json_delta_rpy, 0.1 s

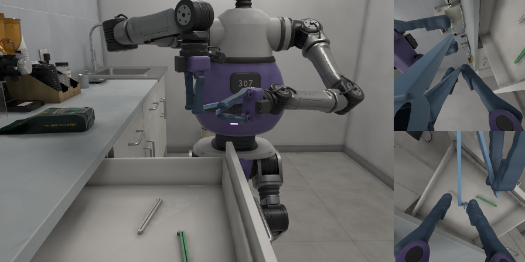R 565 -199 268, 0 0 -100, 93 37 0, 31. L 587 -126 260, 63 -78 0, 0 0 -100, 9. Camera 1266 -204 431, -95 1 -31, 2 100 0

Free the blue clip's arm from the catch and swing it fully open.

{"right": {"position": {"x": -2.9, "y": 5.3, "z": 0.7}, "rotation": {"roll": 0.2, "pitch": 0.3, "yaw": 4.1}, "grip": 0.30}, "left": {"grip": 0.00}}
